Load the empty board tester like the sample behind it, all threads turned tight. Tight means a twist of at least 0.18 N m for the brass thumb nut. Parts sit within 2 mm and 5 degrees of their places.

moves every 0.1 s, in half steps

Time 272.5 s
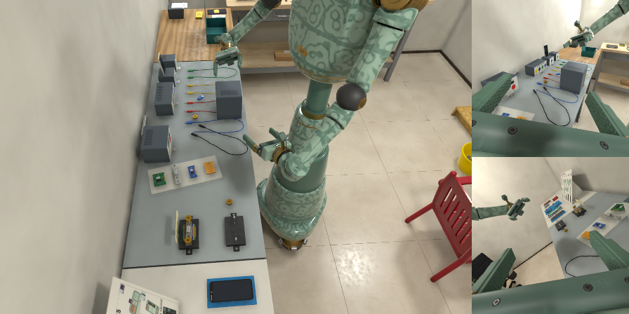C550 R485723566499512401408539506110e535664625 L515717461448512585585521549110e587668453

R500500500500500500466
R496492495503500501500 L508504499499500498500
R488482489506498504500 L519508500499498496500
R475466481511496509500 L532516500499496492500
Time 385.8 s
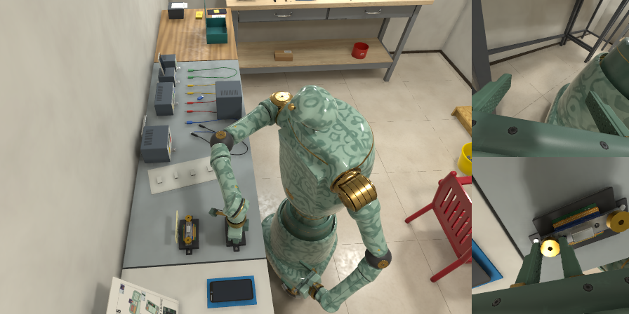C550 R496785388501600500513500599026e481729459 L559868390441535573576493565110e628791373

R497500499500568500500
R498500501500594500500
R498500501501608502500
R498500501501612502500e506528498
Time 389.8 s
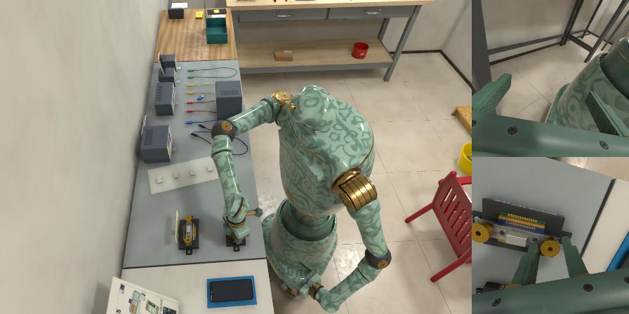C550 R495785387500600500552500415034e483714458 L558868390441535573576493565110e628791373

R500500500500404500500
R500500500500424500466
R501500502500456500500
R501498502500484500500
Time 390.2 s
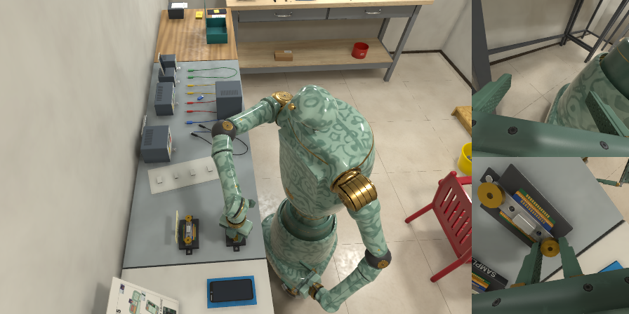C550 R495785387500600500590500456026e483713457 L558868390441535573576493565110e628791374

hold
hold
hold
R501498502500530500500
R501498502500564500500e496510501
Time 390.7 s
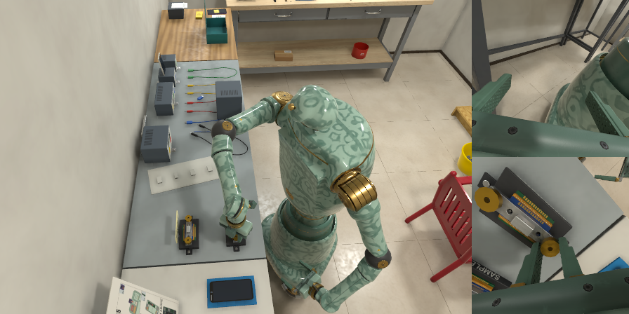C550 R495785387500600500582500443025e483713457 L558868390441535573576493565110e628791374

R501498502500590500500
R501498502502604499500
R501498502502610499500
R500498500500612500500
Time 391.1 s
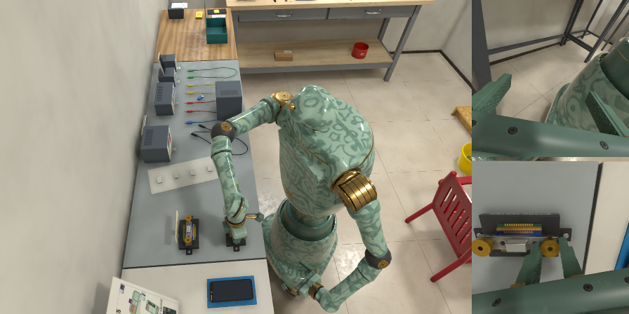C550 R495786388500600500521500402025e483715458 L558868390441535573576493565110e628791373

R500498500500614500500
R502498499500614500500
R502498499500612500500
R502498499502612499500e498516501
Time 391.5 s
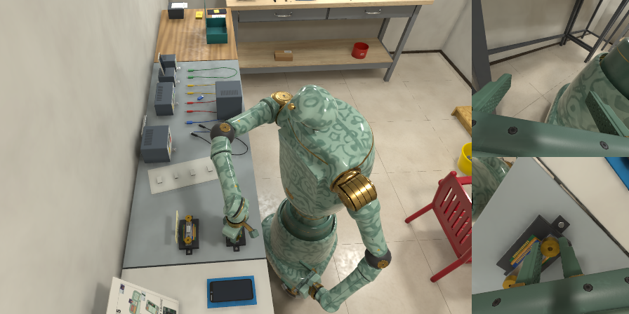C550 R495786388500600500442500419025e482717458 L558868390441535573576493565110e628791374

R502498499502614499500
R502498499500614500500
R499498498500614500500
R499498498500614500500
